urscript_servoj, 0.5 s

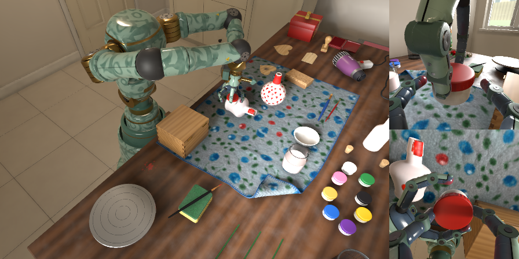R joints 124 3 -107 71 118 -84 132, 455 54 911, 0 0 -100, 34 -94 0, 33, tips 0 -23 96, 0 21 96. L joints 105 58 -119 121 -77 -24 -112, 454 52 895, 58 -81 0, -81 -58 0, 54, tips 0 32 96, 0 -33 96. Torso joints 228. Camera 751 -527 1463, -41 52 -75, 79 62 0
servoj([2.1590, 0.0598, -1.8622, 1.2310, 2.0536, -1.4745, 2.3105]) # right
rq_move(155) # right
set_thumb([0.000, -0.023, 0.096]) # right
set_index([0.000, 0.021, 0.096]) # right
servoj([1.8391, 1.0210, -2.0712, 2.1127, -1.3361, -0.4148, -1.9571]) # left
rq_move(88) # left
set_thumb([0.000, 0.032, 0.096]) # left
set_index([0.000, -0.033, 0.096]) # left
set_torso([0.228])

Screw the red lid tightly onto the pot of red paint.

rq_move(200) # right
set_thumb([0.000, 0.010, 0.079]) # right
set_index([0.000, -0.018, 0.071]) # right
